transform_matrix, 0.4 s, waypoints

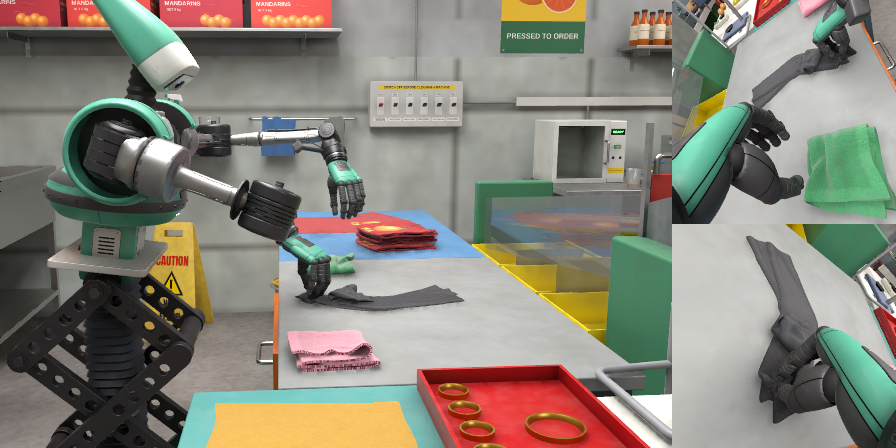R 413 33 816, 3 -3 -100, 92 -39 4, 0, tips 15 38 124, 21 49 125, 8 50 125, -13 47 121, -28 49 109. L 492 314 955, -1 0 -100, -34 94 0, 47, tips 15 -16 124, 21 -78 125, 4 -78 126, -13 -78 122, -28 -80 109. Base. Camera 349 -1511 1240, 7 98 -17, 100 -7 0
right matrix: 0.388 0.921 0.026 0.413 0.922 -0.387 -0.031 0.033 -0.018 0.036 -0.999 0.816; gripper: 0.000; thumb: 0.015 0.038 0.124; index: 0.021 0.049 0.125; middle: 0.008 0.050 0.125; ring: -0.013 0.047 0.121; little: -0.028 0.049 0.109
left matrix: -0.939 -0.343 -0.007 0.492 -0.343 0.939 -0.005 0.314 0.008 -0.002 -1.000 0.955; gripper: 0.047; thumb: 0.015 -0.016 0.124; index: 0.021 -0.078 0.125; middle: 0.004 -0.078 0.126; ring: -0.013 -0.078 0.122; little: -0.028 -0.080 0.109
base: 0.000 0.000 0.000

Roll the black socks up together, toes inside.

right matrix: 0.380 0.925 0.027 0.426 0.925 -0.379 -0.022 0.028 -0.010 0.034 -0.999 0.832; thumb: 0.020 0.074 0.104; index: 0.018 0.028 0.115; middle: 0.005 0.039 0.119; ring: -0.013 0.048 0.122; little: -0.027 0.049 0.109
left matrix: -0.939 -0.343 -0.007 0.492 -0.343 0.939 -0.005 0.315 0.008 -0.002 -1.000 0.955; gripper: 0.048; ring: -0.012 -0.079 0.122
